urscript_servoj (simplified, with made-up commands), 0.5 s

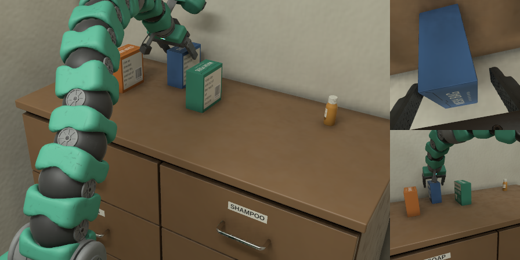R joints -9 14 -10 12 -4 16 28, 783 236 1249, 64 0 -76, 0 100 -1, 90. Torso joints 431. Camera -412 -566 1776, 74 46 -49, 53 -85 1
servoj([-0.1485, 0.2505, -0.1742, 0.2170, -0.0658, 0.2842, 0.4969])
rq_move(47)
set_torso([0.431])

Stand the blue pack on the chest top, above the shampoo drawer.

servoj([-0.1330, 0.2699, -0.1781, 0.2112, -0.0793, 0.2697, 0.5117])
rq_move(84)
